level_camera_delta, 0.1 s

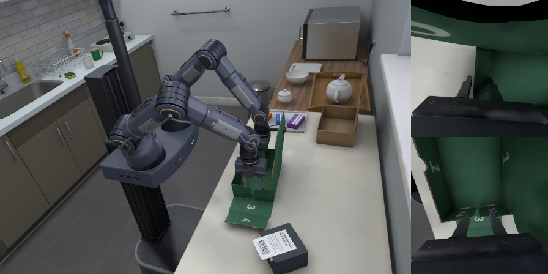R 69 818 860, 3 100 -1, 93 -3 -36, 46. L 148 858 1078, 5 100 -1, -33 1 -94, 34. Base. Camera 899, -8 55 83, 99 14 0

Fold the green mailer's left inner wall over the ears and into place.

R498514499500500501503 L502503507498500496499 B500500500
